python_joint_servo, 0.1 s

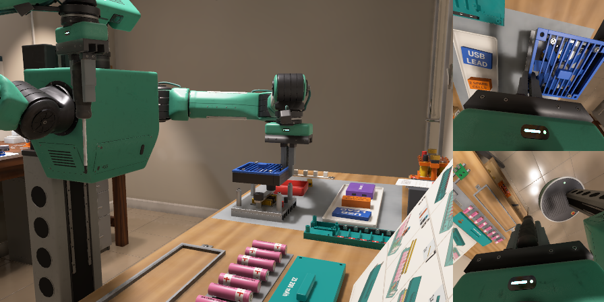R joints 155 71 -115 130 -50 106 -12, 333 -327 305, -1 -1 -100, -95 32 1, 29. L joints 87 27 -79 96 88 -99 -20, 593 84 108, 0 0 -100, -100 -3 0, 4. Torso joints 551. Base. Camera 877 -852 309, -43 89 -15, 90 44 -1
right.servo_j([2.713, 1.236, -2.016, 2.264, -0.879, 1.851, -0.207])
right.gripper.move(0.029)
left.servo_j([1.520, 0.477, -1.381, 1.670, 1.539, -1.735, -0.352])
left.gripper.move(0.004)
torso.move(0.551)
base.move(0.000, 0.000, 0.000)

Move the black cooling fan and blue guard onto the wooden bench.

right.servo_j([2.718, 1.232, -2.014, 2.257, -0.874, 1.856, -0.209])
right.gripper.move(0.000)
left.servo_j([1.558, 0.362, -1.414, 1.611, 1.563, -1.718, -0.301])
left.gripper.move(0.000)
torso.move(0.548)
